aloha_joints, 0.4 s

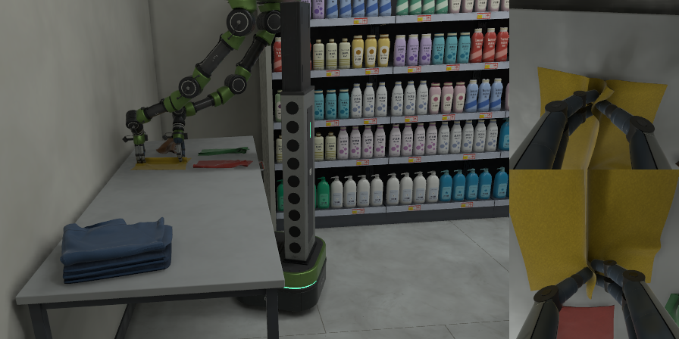R joints -41 29 46 41 -64 97, 465 200 827, 0 -1 -100, 32 -95 1, 0, tips 0 -10 145, 12 4 146, -12 3 146. L joints 11 37 33 42 -70 83, 657 265 827, -1 1 -100, 32 -95 -2, 0, tips 0 10 145, 12 -2 146, -12 -1 147. Torso joints 743. Base. Camera -646 2208 1452, 32 -90 -30, -95 -32 -4
[0.189, 0.642, 0.577, 0.727, -1.217, 1.447, 0.00, 0.000, 0.010, 0.145, 0.012, -0.002, 0.146, -0.012, -0.001, 0.147, -0.718, 0.509, 0.804, 0.714, -1.123, 1.701, 0.00, 0.000, -0.010, 0.145, 0.012, 0.004, 0.146, -0.012, 0.003, 0.146, 0.743, 0.000, 0.000, 0.000]

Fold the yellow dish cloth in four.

[0.194, 0.553, 0.835, 0.706, -1.341, 1.560, 0.00, 0.000, -0.018, 0.128, 0.012, 0.020, 0.134, -0.012, 0.022, 0.133, -0.720, 0.459, 0.984, 0.679, -1.227, 1.794, 0.00, 0.000, 0.018, 0.129, 0.012, -0.018, 0.134, -0.012, -0.018, 0.134, 0.744, 0.000, 0.000, 0.000]
